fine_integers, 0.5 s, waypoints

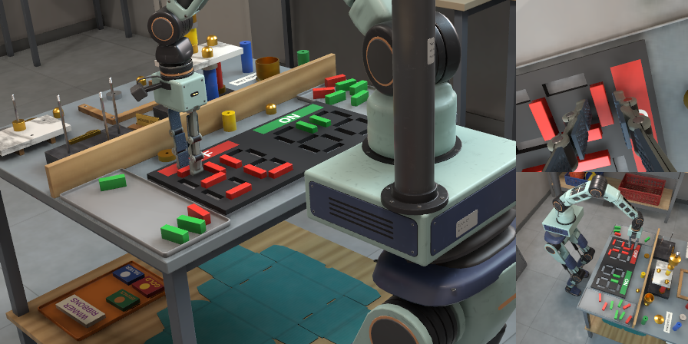R 550 42 43, 0 0 -100, 100 -2 0, 30. Base. Camera -713 952 750, 68 -59 -43, -68 -73 -8
55000,4167,4337,22405,22015,-43,3032,0,0,0

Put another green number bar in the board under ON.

58452,8663,7689,24201,19995,21,3035,-28,-4,0
